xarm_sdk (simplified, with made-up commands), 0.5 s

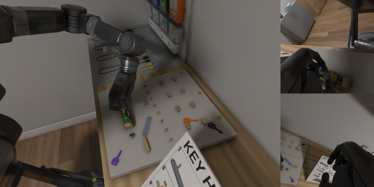R 299 46 563, 0 0 -100, 100 0 0, 11, tips 18 29 106, 17 65 108, 6 44 74, -10 40 66, -21 39 60. L 356 207 71, 0 0 -100, 49 87 0, 11, tips 18 -29 107, 18 -64 108, 7 -45 63, -10 -42 56, -22 -42 51. Base. Camera 472 -204 533, -8 71 -70, 99 -1 -12
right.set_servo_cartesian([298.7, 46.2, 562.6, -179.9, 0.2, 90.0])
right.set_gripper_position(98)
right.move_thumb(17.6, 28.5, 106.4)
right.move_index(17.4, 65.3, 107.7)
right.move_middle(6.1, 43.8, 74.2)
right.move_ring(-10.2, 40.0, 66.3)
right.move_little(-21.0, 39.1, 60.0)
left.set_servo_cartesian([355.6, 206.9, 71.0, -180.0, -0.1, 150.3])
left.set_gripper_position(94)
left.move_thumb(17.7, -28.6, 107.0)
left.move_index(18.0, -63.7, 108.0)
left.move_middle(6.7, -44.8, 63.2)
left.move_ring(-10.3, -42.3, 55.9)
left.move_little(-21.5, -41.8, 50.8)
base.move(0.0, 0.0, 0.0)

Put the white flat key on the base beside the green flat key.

right.set_servo_cartesian([298.7, 45.9, 562.6, -179.9, 0.2, 90.0])
right.set_gripper_position(99)
right.move_thumb(17.8, 27.8, 106.5)
right.move_index(17.3, 65.4, 107.7)
right.move_middle(6.1, 43.9, 74.8)
right.move_ring(-10.3, 40.8, 65.9)
right.move_little(-20.4, 38.8, 59.9)
left.set_servo_cartesian([355.5, 206.1, 67.3, -177.3, 2.8, 150.3])
left.set_gripper_position(0)
left.move_thumb(18.2, -34.3, 104.2)
left.move_index(18.9, -57.8, 105.2)
left.move_middle(6.7, -44.8, 63.1)
left.move_ring(-10.1, -42.2, 55.9)
left.move_little(-21.1, -41.3, 51.4)
base.move(0.0, -0.1, 0.0)
